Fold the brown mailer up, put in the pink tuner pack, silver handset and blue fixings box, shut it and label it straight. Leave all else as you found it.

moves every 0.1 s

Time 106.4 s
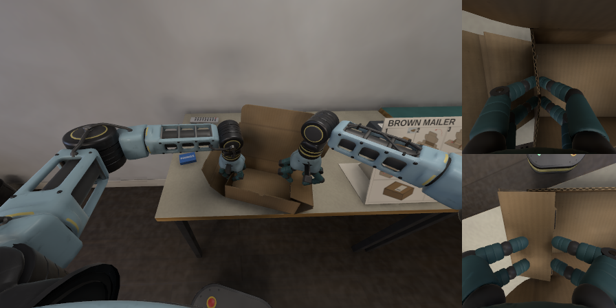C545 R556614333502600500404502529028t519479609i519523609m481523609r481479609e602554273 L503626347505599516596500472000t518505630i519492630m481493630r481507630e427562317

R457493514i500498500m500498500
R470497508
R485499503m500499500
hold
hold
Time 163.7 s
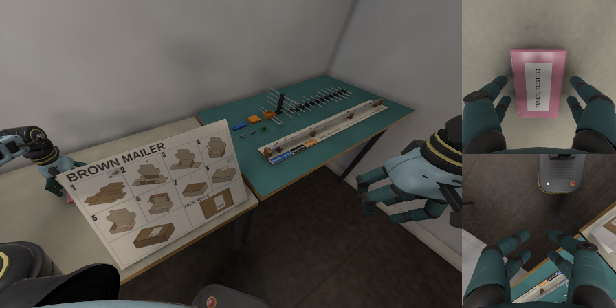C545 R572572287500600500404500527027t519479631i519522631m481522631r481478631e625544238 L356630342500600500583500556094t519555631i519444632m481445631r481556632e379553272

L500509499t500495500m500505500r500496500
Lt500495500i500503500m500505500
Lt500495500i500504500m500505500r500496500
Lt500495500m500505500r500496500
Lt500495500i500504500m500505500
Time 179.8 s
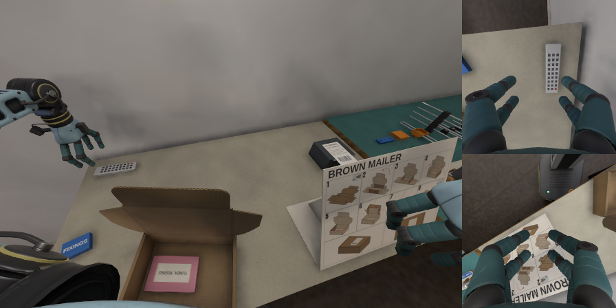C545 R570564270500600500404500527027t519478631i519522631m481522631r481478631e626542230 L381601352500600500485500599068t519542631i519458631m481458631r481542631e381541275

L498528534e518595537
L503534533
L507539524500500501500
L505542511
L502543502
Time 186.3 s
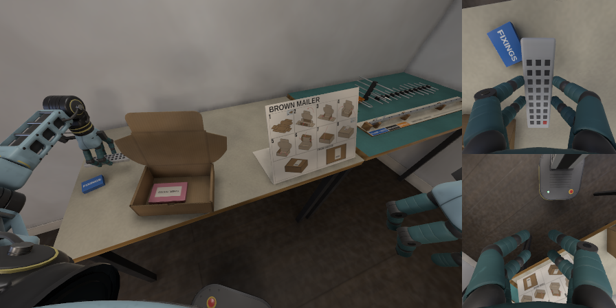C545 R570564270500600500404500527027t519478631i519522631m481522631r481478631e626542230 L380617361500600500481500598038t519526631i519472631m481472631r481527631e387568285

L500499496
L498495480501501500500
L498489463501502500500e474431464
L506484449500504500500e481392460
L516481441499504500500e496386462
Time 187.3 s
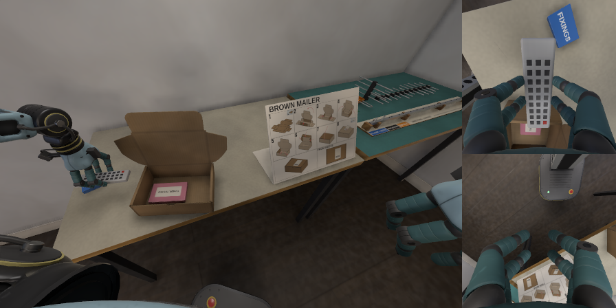C545 R570564270500600500404500527027t519478631i519522631m481522631r481478631e626542230 L398608331499600501488499599038t519526631i519472631m481472631r481527631e384522263

L565491484499504499500
L567493491499504499500
L567495496499503499500
L567497501499503499500
L567499506500503499500e499529540
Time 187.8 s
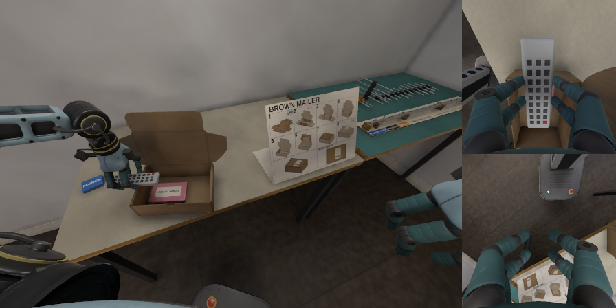C545 R570564270500600500404500527027t519478631i519522631m481522631r481478631e626542230 L422606328498600500493500600038t519526631i519472631m481472631r481527631e385523268

L565501510e507523547
L563503513500502498500e522503551
L551504511
L533503507
hold
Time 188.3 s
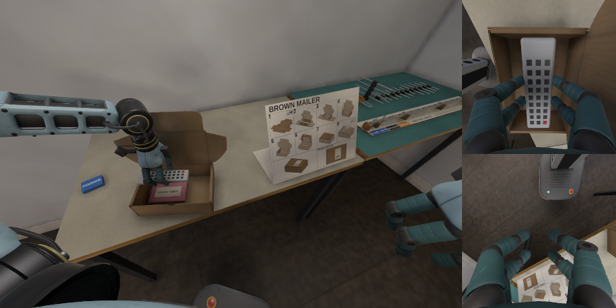C545 R569564270500600500404500527027t519478631i519522631m481522631r481478631e625542230 L446607332499600499496501600038t519526631i519472631m481472631r481527631e392524286

hold
hold
hold
hold
hold
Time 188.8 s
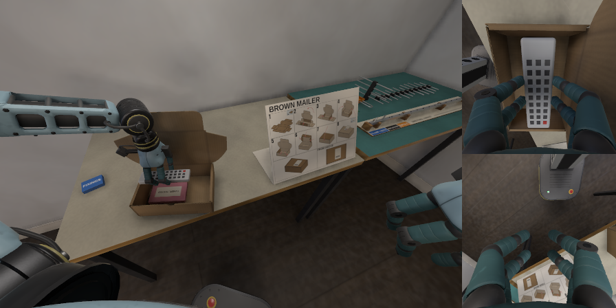C545 R569564270500600500404500527027t519478631i519522631m481522631r481478631e626542230 L447607333500600500496500600038t519526631i519472631m481472631r481527631e392524286

hold
hold
L499515499
L500529499
L500540499
L500541499
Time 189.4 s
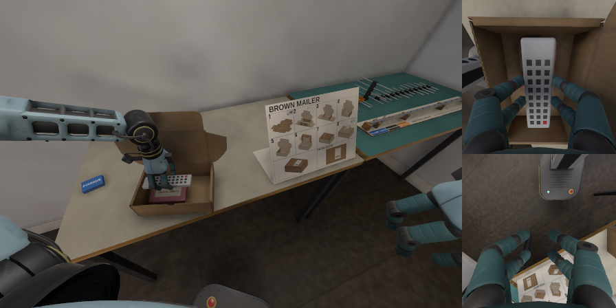C545 R569564270500600500404500527027t519478631i519522631m481522631r481478631e626542230 L447616333500600499496500600038t519526631i519472631m481472631r481527631e394525289

L500537499
L500531498
L500522499
L500514499
L500507499
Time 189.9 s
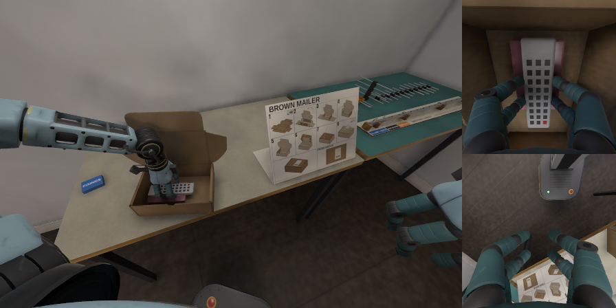C545 R569564270500600500404500527027t519478631i519522631m481522631r481478631e626542230 L447627333500600500496500600038t519526631i519472631m481472631r481527631e397528295

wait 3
Lt500491498i500516496m500515497r500486497
Lt500497499i500505499m500505499r500495499
Lt500501500i500499500m500499500r500501500
Lt500503500i500497500m500497500r500503500
Lt500505500i500495500m500495500r500505500
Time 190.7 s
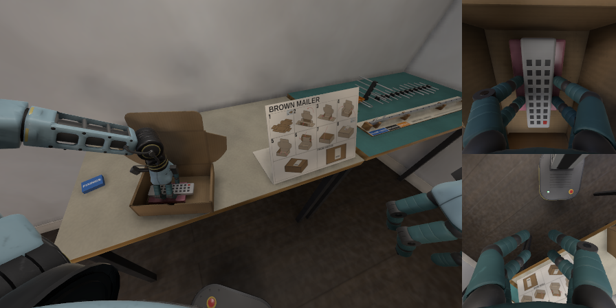C545 R569564270500600500404500527027t519478631i519522631m481522631r481478631e626542230 L447628333500600500496500600043t519529631i519469631m481470631r481529631e397528295

Lt500508500i500493500m500493500r500507500
Lt500506500i500496500m500496500
Lt500503500r500503500
L500497499
L500485499
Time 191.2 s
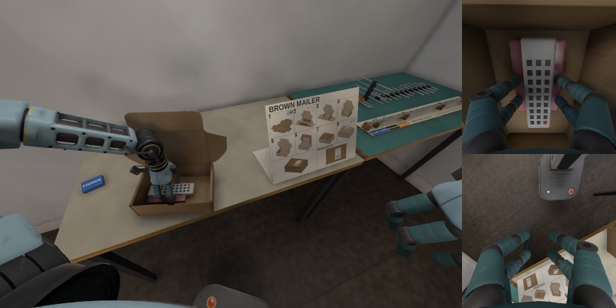C545 R569564270500600500404500527027t519478631i519522631m481522631r481478631e626542230 L447628333500600500496500600054t519535631i519465631m481465631r481535631e397528295

L500469499
L500451499
L499444499
L499456498e491495484
hold
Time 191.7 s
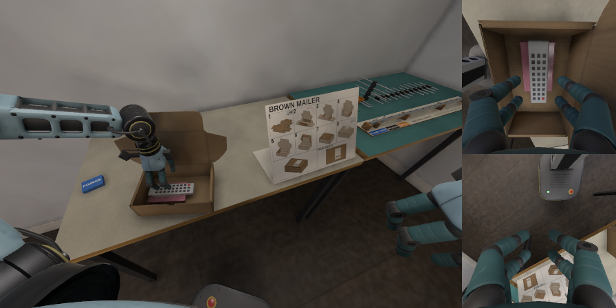C545 R569564270500600500404500527027t519478631i519522631m481522631r481478631e626542230 L447610333500600500496500600054t519535631i519465631m481465631r481535631e393525288

L500492499
hold
hold
hold
L485496490500505500500t500512500i500488500m500488500r500512500
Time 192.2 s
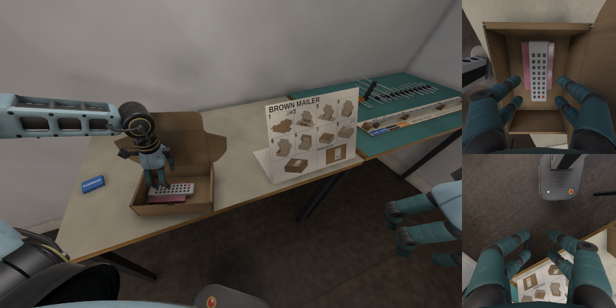C545 R569564270500600500404500527027t519478631i519522631m481522631r481478631e626542230 L446609333500600500496500600055t519536631i519465631m481465631r481535631e392525287

L470492480500510500500t500520500i500480500m500480500r500520500e472523466
L457491474500516500500e471514452
L450492474500519500500i500489500e483490447
L443494479500520501500t500503500
L438496486500520501500
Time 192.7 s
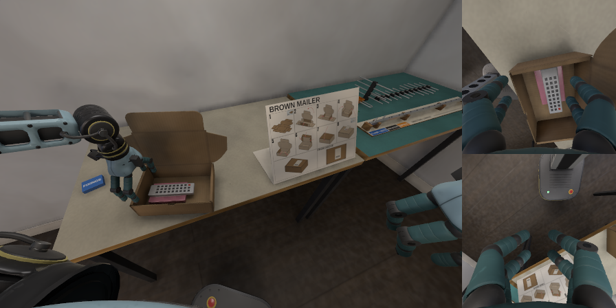C545 R570564270500600500404500527027t519478631i519522631m481522631r481478631e626542230 L428606324501600500519500598094t519555631i519445631m481446631r481554631e384525269

L436499495500520501500
L435502503500520501500r500501500
L435504509500520502500
L436505514500520502500
L438505519500521502500
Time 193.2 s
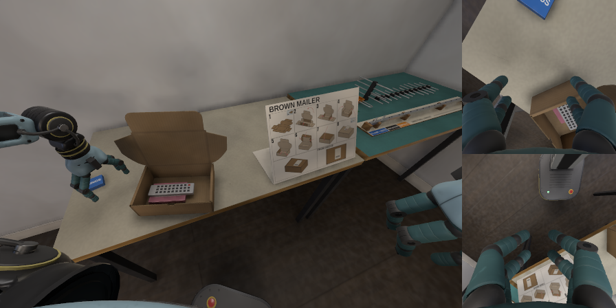C545 R570564270500600500404500527027t519478631i519522631m481522631r481478631e626542230 L404607327501600500544500590094t519555631i519445631m481446631r481555631e384521259

L439506522500521501500
L441507524500521501500
L441507526501522501500
L442505528501524502500
L442503529501527502500
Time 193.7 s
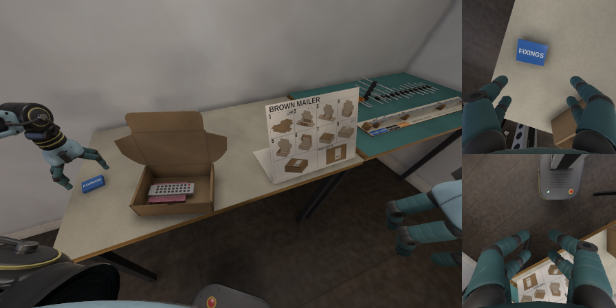C545 R570564270500600500404500527027t519478631i519522631m481522631r481478631e626542230 L377610339501600500573500569094t519555631i519445631m481445631r481555631e381531265

L454510523501523502500
L472524513
L489537504500506501500
L497543500
L500535499
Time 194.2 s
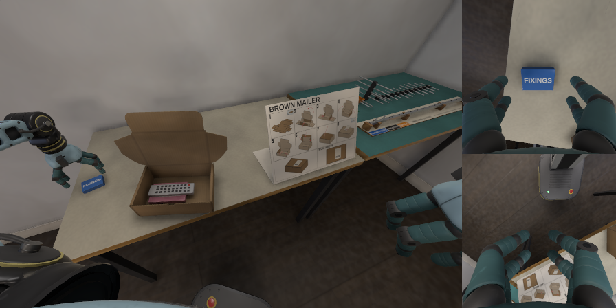C545 R570564270500600500404500527027t519478631i519522631m481522631r481478631e626542230 L368622344501600499583500556094t519555631i519445631m481445631r481555631e380543272

L500521499501500501500
L500508499
hold
hold
hold
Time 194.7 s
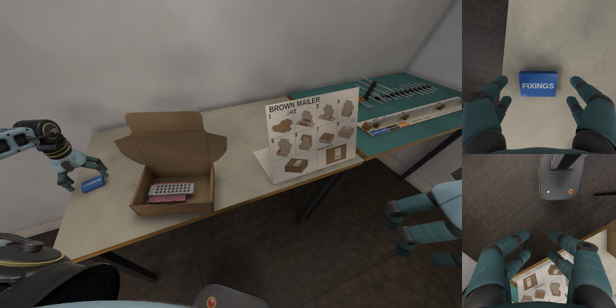C545 R570564270500600500404500527027t519478631i519522631m481522631r481478631e626542230 L367626344500600500583500556094t519555631i519445631m481445631r481555631e380545273

L501509499t500495500i500505500m500506500r500495500
L501518499
L501522498t500495500i500505500m500506500r500495500
L500517498t500495500i500505500m500506500r500495500
L500509499t500495500i500505500m500506500r500495500
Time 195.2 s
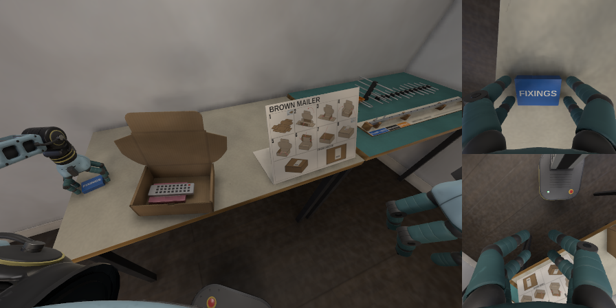C545 R570564270500600500404500527027t519478631i519522631m481522631r481478631e626542230 L367632344500600500583500556081t519548631i519451631m481453631r481549631e380548274

Lt500495500i500505500m500506500r500495500
L501500499t500495500i500505500m500506500r500495500
Lt500495500i500505500m500506500r500495500
Lt500495500i500505500m500506500r500495500
Lt500495500i500505500m500505500r500495500
Lt500501500i500505500m500501500r500499500
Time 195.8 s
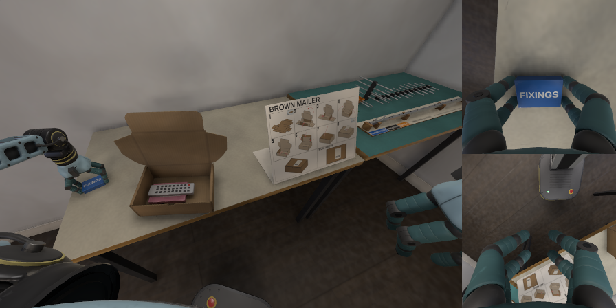C545 R570564270500600500404500527027t519478631i519522631m481522631r481478631e626542230 L367633344500600500583500556067t519541631i519458631m481459631r481543631e380549274

Lt500497500m500506500r500495500
Lt500491499i500513499m500514499r500487499
Lt500485499i500520498m500521498r500479498
Lt500485499i500521498m500522497r500478498
hold
Lm500522497
hold
Li500521497
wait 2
L501486498
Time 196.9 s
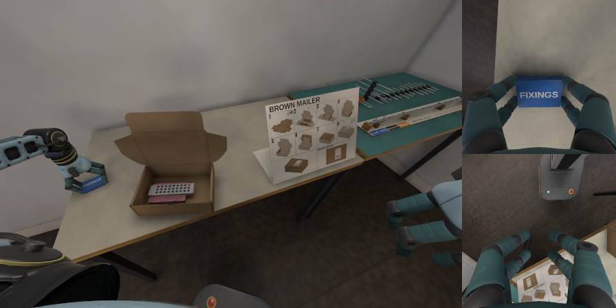C545 R570564270500600500404500527027t519478631i519522631m481522631r481478631e626542230 L367633344500600500583500556063t519539631i519460631m481461631r481540631e380549274

L501473498
L501458499
L503452497500502500500
L517454487500508500500
L534461475500515500500
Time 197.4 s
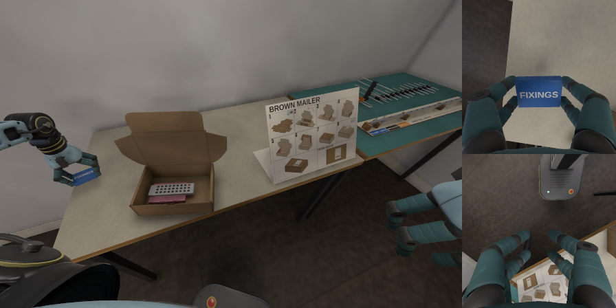C545 R570564270500600500404500527027t519478631i519522631m481522631r481478631e626542230 L369618343500600500585500553063t519539631i519460631m481461631r481540631e380540270

L548467466500521500500
L555471462499524500500e507462468
L559473463499526499500
L561475466499528499500
L562477470499530499500
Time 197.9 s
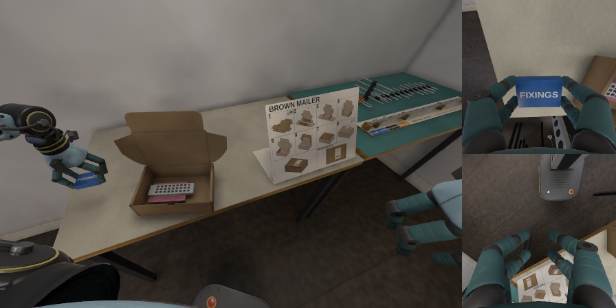C545 R570564270500600500404500527027t519478631i519522631m481522631r481478631e626542230 L391605329499600501597501522063t519539631i519460631m481461631r481540631e383523257

L564480473499532499500
L567483477499535499500
L569487481499537499500
L571491487499539499500
L571495493499539499500
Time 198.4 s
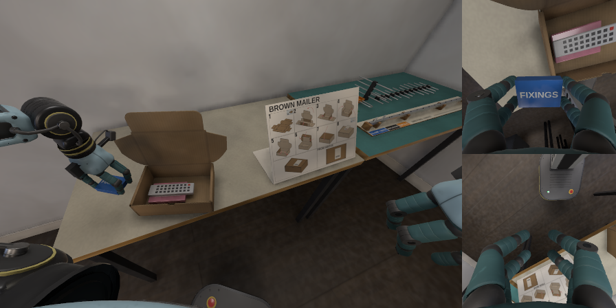C545 R570564270500600500404500527027t519478631i519522631m481522631r481478631e626542230 L415599320499600500598501478063t519539631i519460631m481461631r481540631e383522256

L567499499499538499500
L562502503499537499500
L554504506500533498500e497603559
L543505508500527498500e511625554
L535506509501521498500e524609545
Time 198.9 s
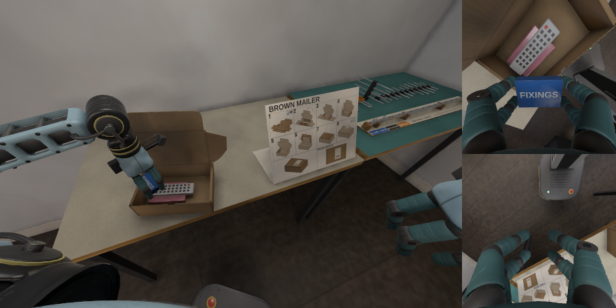C545 R569564270500600500404500527027t519478631i519522631m481522631r481478631e626542230 L443599320499600499570500428063t519539631i519460631m481461631r481540631e381552277

L532506509501519499500e531573538
L535506509500521500500e531542536
L544508514500527500500e536526541
L554511521500535500500e542516546
L560514527501540500500e547507548
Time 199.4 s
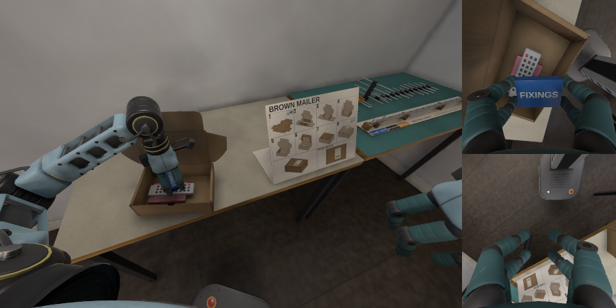C545 R569564270500600500404500527027t519478631i519522631m481522631r481478631e626542230 L459603326500600499541499409063t519539631i519460631m481461631r481540631e395574294

L559515529501540500500e545498543
L542511521501529500500e531494529
hold
hold
hold
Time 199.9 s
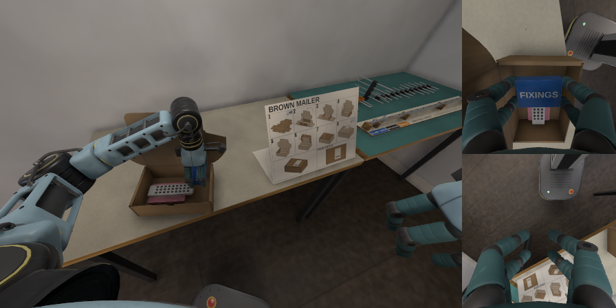C545 R569564270500600500404500527027t519478631i519522631m481522631r481478631e625542229 L475607333499600500504500400063t519539631i519460631m481461631r481540631e407573305

L499499499501500499500
hold
L500500500
hold
hold
R498499499
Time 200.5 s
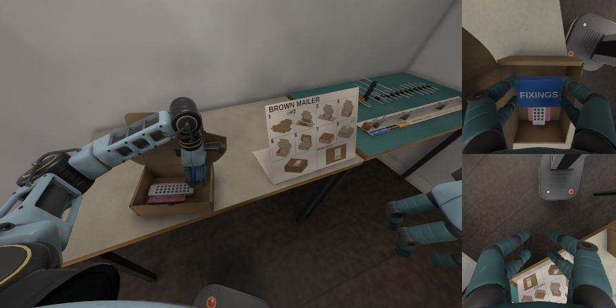C545 R569564270500600500404500527027t519478631i519522631m481522631r481478631e626542230 L475607334500600500504500400063t519539631i519460631m481461631r481540631e407573305

hold
hold
hold
L500516499e497499498
L500533499e495501496
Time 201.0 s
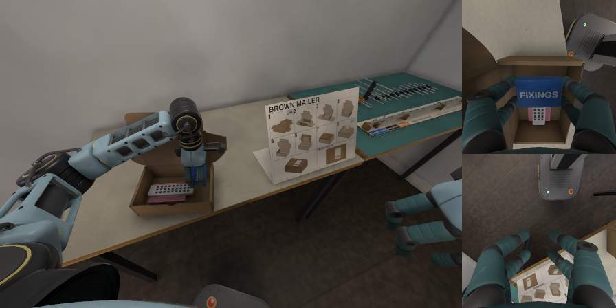C545 R569564270500600500404500527027t519478631i519522631m481522631r481478631e625542230 L475608334500600500504500400063t519539631i519460631m481461631r481540631e407573305

L499547499
L499549499
L499544499
L500537499
L500527499
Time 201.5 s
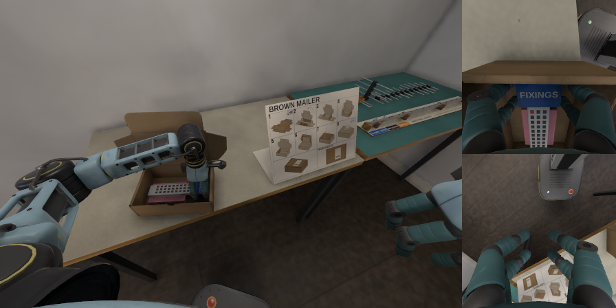C545 R569564270500600500404500527027t519478631i519522631m481522631r481478631e626542230 L475627334499600500504500400063t519539631i519460631m481461631r481540631e406577302

L500518499
L499510499
hold
hold
hold
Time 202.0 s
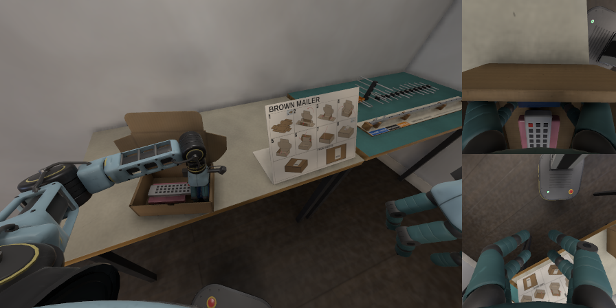C545 R569564270500600500404500527027t519478631i519522631m481522631r481478631e626542230 L475632334500600500504500400063t519539631i519460631m481461631r481540631e405578301

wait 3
L499500499
hold
hold
Lt500493499i500510499m500511499r500490499
Lt500499500i500499500m500499500r500499500
Lt500502500i500498500m500498500r500502500
Lt500504500i500496500m500496500r500504500
Lt500508500i500493500m500493500r500508500
Lt500507500m500493500
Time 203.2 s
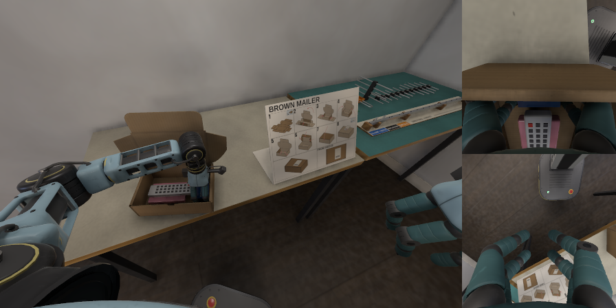C545 R569564270500600500404500527027t519478631i519522631m481522631r481478631e626542230 L475632334500600500504500400073t519544631i519455631m481456631r481545631e405578301

Li500497500m500496500r500504500
Lt500501500r500501500
L500494499
L500485499
L500471499
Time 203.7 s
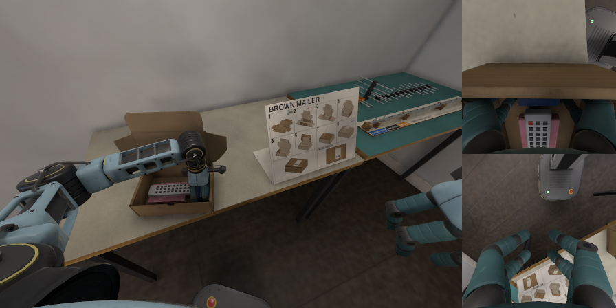C545 R569564270500600500404500527027t519478631i519522631m481522631r481478631e626542230 L475631334500600500504500400080t519548631i519452631m481452631r481549631e405578302

L499459500
L500451500
L500447500
L500456499
L500472498
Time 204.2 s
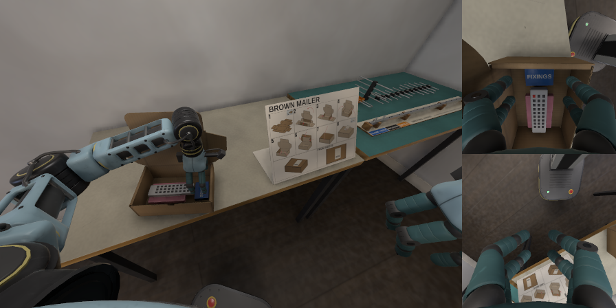C545 R569564270500600500404500527027t519478631i519522631m481522631r481478631e626542230 L475612334500600501504501400080t519548631i519452631m481452631r481549631e406572304

hold
hold
hold
hold
L501485493501498494500t500488500i500512500m500512500r500488500
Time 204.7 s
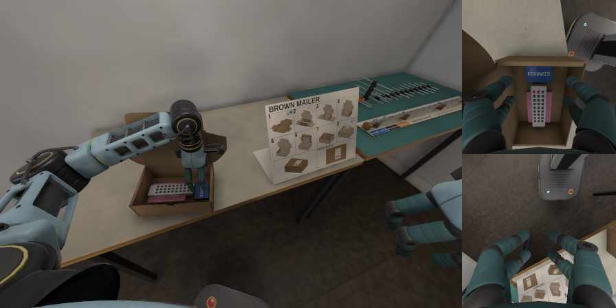C545 R569564270500600500404500527027t519478631i519522631m481522631r481478631e626542230 L475609334500600500504500400080t519548631i519452631m481452631r481548631e406571305

L503469486502495488500t500487500
L504457480503493483500t500488500i500512500m500512500r500489500
L505457478503493482500t500488500i500512500m500512500r500488500
L504469484502495486500t500488500i500512500m500512500r500488500
L502484491t500489500i500512500m500512500r500488500
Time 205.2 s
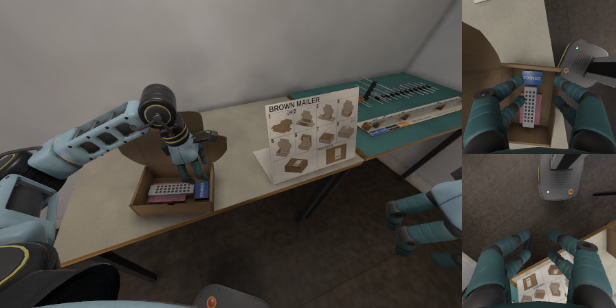C545 R569564270500600500404500527027t519478631i519522631m481522631r481478631e626542230 L477595327520598505512502401043t519529631i519469631m481469631r481532631e399567300

Lt500495500i500505500m500505500r500495500
L500499499t500497500i500506500m500505500r500494500
L500499499t500497500i500505499m500505499r500495499
Lt500493498i500511497m500511497r500489497
Lt500499500i500501500m500501500r500498500 B498503503
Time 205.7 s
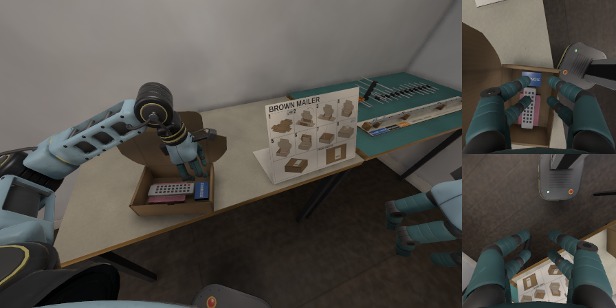C545 R569564270500600500404500527027t519478631i519522631m481522631r481478631e626542230 L477593326522597505513502401021t519519630i519481630m481481630r481519630e398566300

Lt500502501 B492511512
Lt500503501 B483522525
B474533538
Lr500501500 B466542548
B461548554
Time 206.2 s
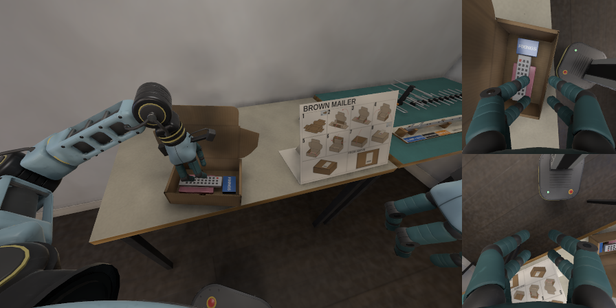C545 R568564269500600500404500527027t519478631i519522631m481522631r481478631e628542229 L476593326522597505513502401027t519522631i519478631m481478631r481521631e401566302

B460550557
B461548555
B465542550
B471535541
B480525530
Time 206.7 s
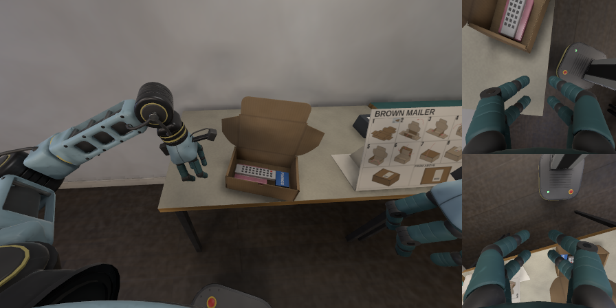C545 R570564270500600500404500527027t519478631i519522631m481522631r481478631e629542230 L478593327523597505513502401027t519522631i519478631m481478631r481522631e402566302

B490514516
hold
hold
hold
hold
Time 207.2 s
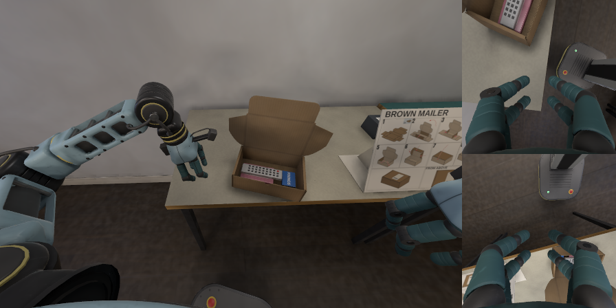C545 R569564270500600500404500527027t519478631i519522631m481522631r481478631e625542230 L477593327522597505513502401027t519522631i519478631m481478631r481522631e397566299

hold
hold
R500500499
hold
hold
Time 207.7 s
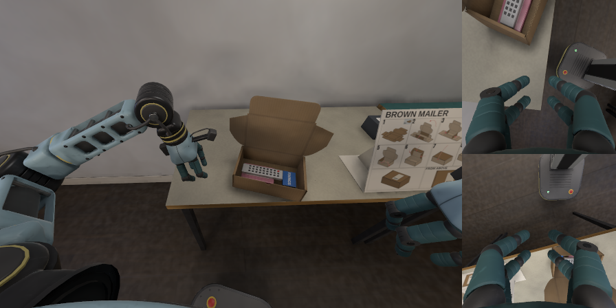C545 R569564270500600500404500527027t519478631i519522631m481522631r481478631e625542230 L477593327522597505513502401027t519522631i519478631m481478631r481522631e398566300

hold
R500500502501498501500 L500497502
R507501519504489506500 L505486517501498496500
R515502539508479511500 L511473535501497493500
R521505554513472515500 L516465550501496490500
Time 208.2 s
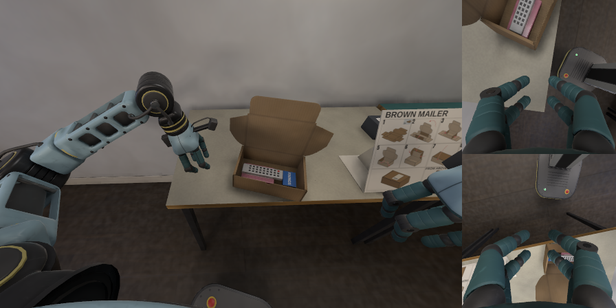C545 R572564278492600504401491513027t519478631i519522631m481522631r481478631e626544229 L480588334527596506515502401027t519522631i519478631m481478631r481522631e400566302

R524508560516469516500 L518464557501495488500
R524510561518469515500 L519467560502495487500
R524512560520469514500 L519471561502495487500
R523514560522470512500 L519477563502495487500
R523517560524472511500e499511507 L520483563502496487500
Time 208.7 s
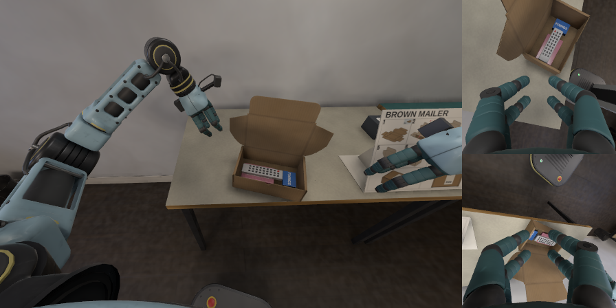C545 R581569303465592519411473464027t519478631i519522631m481522631r481478631e626550228 L488575359543590508522498402027t519522631i519478631m481478631r481522631e412564311

R523519560525473511500e500511509 L520491558502502491500
R523522559526474510500 L520497551502509495500
R522524558527475509500 L520501544501514498500
R522525557528477508500 L519502539501515499500
R521527557529479507500 L514502526502511500500
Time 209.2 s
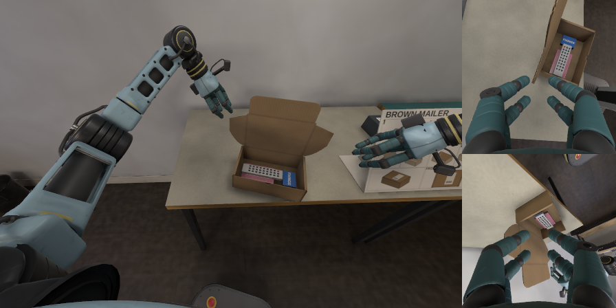C545 R590578328443575532435483426027t519478631i519522631m481522631r481478631e625555235 L497574379550587501507496400027t519522631i519478631m481478631r481522631e431558318

R520527556528481506500 L507501513502506500500
R513521552521487504500
R506512549
R500505547e475499549 L498499499
R499501544e472493549
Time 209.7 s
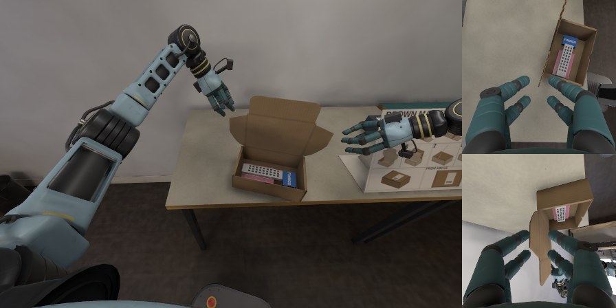C545 R595585348434564538448497415027t519478631i519522631m481522631r481478631e618562252 L498575381550587500504498400027t519522631i519478631m481478631r481522631e436556319

R498500530e479493534
R499499515
hold
hold
R499499499
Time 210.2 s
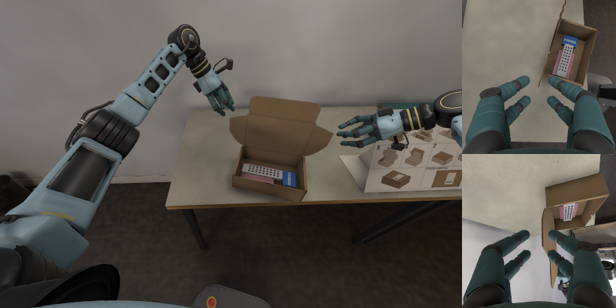C545 R595585356434565539447498415027t519478631i519522631m481522631r481478631e613560260 L498574381550587500504498400027t519522631i519478631m481478631r481522631e435556319

hold
hold
hold
R498499499 L499500498
hold
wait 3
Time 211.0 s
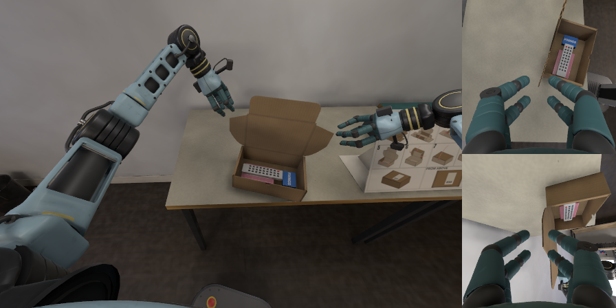C545 R595585356435565539447498415027t519478631i519522631m481522631r481478631e613560260 L498575381550587500504498400027t519522631i519478631m481478631r481522631e435556319

R489507499499501500500 L506511498499501501500
R479515499498501500500 L513522498498502501500
R474520500 L517529497
R475520502499501501500 L515528496
R477519503 L513525494
